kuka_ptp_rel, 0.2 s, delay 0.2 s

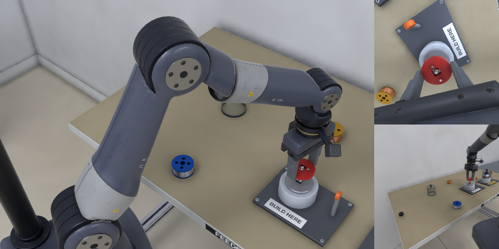R joints 3 36 79 0 65 78, 545 -22 110, 0 0 -100, -99 -17 0, 56. Torso joints 516. Base. Camera 49 -527 891, 29 66 -69, 90 -43 -4

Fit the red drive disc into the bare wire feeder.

PTP_REL {A1 0.00, A2 1.21, A3 0.72, A4 0.00, A5 -1.93, A6 0.00}
GRIP(46.4)
